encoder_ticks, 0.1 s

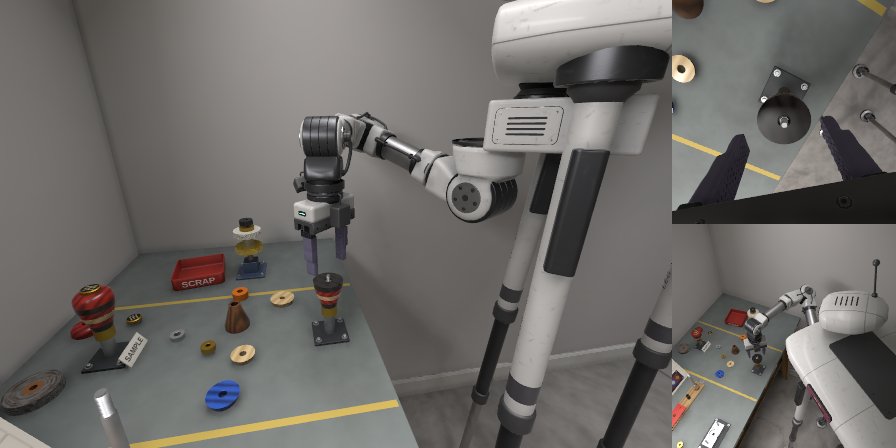R joints 24 106 -74 133 -67 90 -58, 467 238 167, 0 0 -100, -18 -98 0, 69. Torso joints 637. Base. Camera 192 670 421, 48 -81 -33, -87 -50 -2
2323,3258,1203,3561,1282,3072,1384,69,637,0,0,2048

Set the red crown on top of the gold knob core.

2326,3256,1202,3560,1280,3072,1380,69,637,6,-7,2059
